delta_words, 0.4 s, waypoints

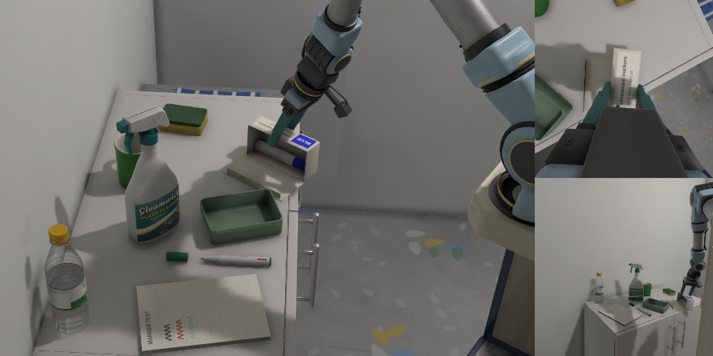R 59 1040 1478, -32 93 19, 60 5 80, 45. Camera 1109, 2 61 79, 100 -3 0

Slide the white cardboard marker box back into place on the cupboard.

R right 1 up 8 away 5 tipnear 3 cw 1 tipleft 3 close 2
